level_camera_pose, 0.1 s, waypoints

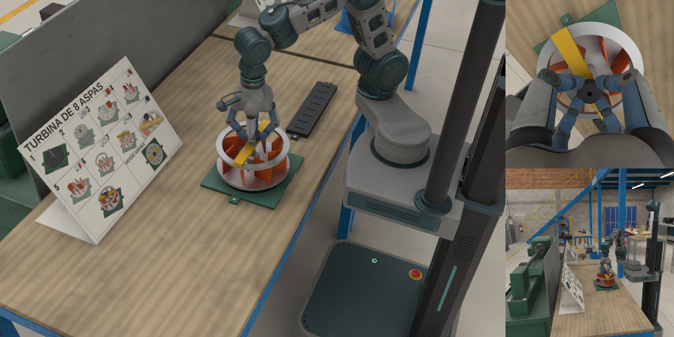R -6 929 1132, 0 100 0, 10 0 100, 30, tips 0 -25 156, 24 0 156, 0 24 157, -25 0 157. Base. Camera 1070, 0 68 73, 100 1 0
R499732533500600500510500600030t500500500i500500500m500500500r500500500 B500500500

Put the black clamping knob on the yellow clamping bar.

R499733533500600500575500567015t500527485i462502475m502458470r541501471
